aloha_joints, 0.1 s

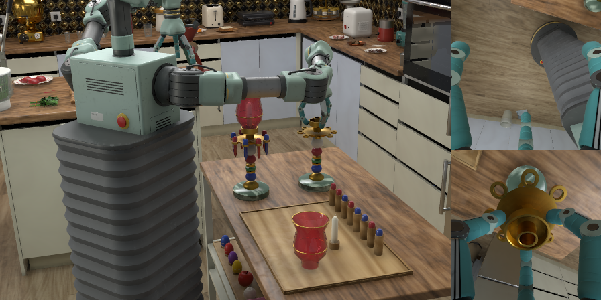R joints 83 49 -75 77 -139 121 119, 567 -374 244, 1 0 -100, 68 73 1, 59, tips 0 -37 146, 33 18 146, -32 19 146. L joints 117 33 -86 104 -108 127 -61, 432 135 449, 0 0 -100, 0 -100 0, 142, tips 0 82 147, 71 -41 147, -71 -41 147. Torso joints 494. Base. Camera -1265 -1237 883, 77 53 -34, 55 -83 -4
[2.043, 0.572, -1.508, 1.810, -1.892, 2.217, -1.058, 1.00, 0.000, 0.082, 0.147, 0.071, -0.041, 0.147, -0.071, -0.041, 0.147, 1.447, 0.854, -1.302, 1.350, -2.423, 2.118, 2.068, 0.41, 0.000, -0.037, 0.146, 0.033, 0.018, 0.146, -0.032, 0.019, 0.146, 0.494, 0.000, 0.000, 0.000]

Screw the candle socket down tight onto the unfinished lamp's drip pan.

[2.043, 0.571, -1.509, 1.809, -1.892, 2.217, -1.058, 1.00, 0.000, 0.082, 0.147, 0.071, -0.041, 0.147, -0.071, -0.041, 0.147, 1.503, 0.862, -1.400, 1.344, -2.328, 2.047, 1.523, 0.42, 0.000, -0.036, 0.146, 0.033, 0.019, 0.146, -0.032, 0.019, 0.146, 0.494, 0.000, 0.000, 0.000]
